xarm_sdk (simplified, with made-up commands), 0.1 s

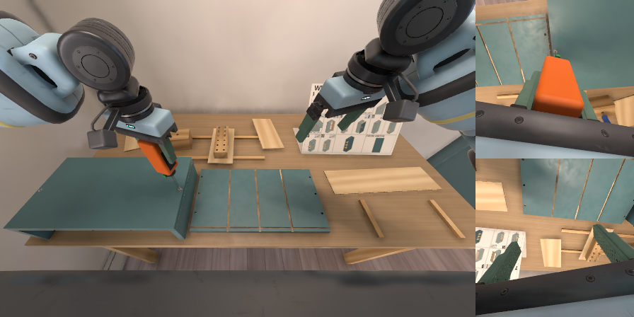R 467 -196 327, 16 6 -98, -35 94 1, 110. L 431 179 281, 2 -1 -100, 31 95 0, 42. Base. Head 0 50. Camera 183 0 564, 64 0 -77, 0 -100 0
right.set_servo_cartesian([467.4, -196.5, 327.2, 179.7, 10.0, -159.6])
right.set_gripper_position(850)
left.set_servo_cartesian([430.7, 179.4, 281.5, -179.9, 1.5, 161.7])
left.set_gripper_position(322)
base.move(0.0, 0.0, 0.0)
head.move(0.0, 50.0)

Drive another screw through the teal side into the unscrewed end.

right.set_servo_cartesian([468.1, -196.3, 327.0, 179.7, 9.9, -159.6])
left.set_servo_cartesian([431.6, 179.4, 275.8, -180.0, 1.8, 160.1])
left.set_gripper_position(245)
base.move(0.1, 0.0, 0.0)
